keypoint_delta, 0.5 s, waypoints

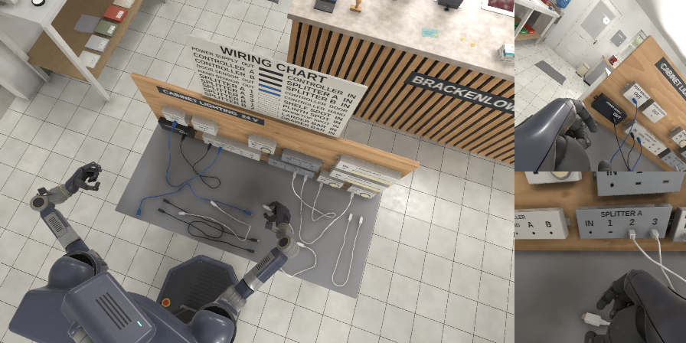R 55 1366 272, -55 77 32, 50 0 86, 18, tips 15 23 124, 15 70 125, 6 43 74, -10 40 66, -21 39 59. L -626 1222 378, 99 14 1, 1 0 -100, 25, tips 16 -19 107, 17 -74 108, 6 -44 74, -10 -40 66, -21 -39 60. Base. Camera 1402, 0 95 31, 100 0 0

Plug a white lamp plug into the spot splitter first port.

R501521511502500504497500494t501506499i500495499m500500499r500500500l500499499 L500500500t501500500i500500500m500500499r500500499l500500499 B499500500
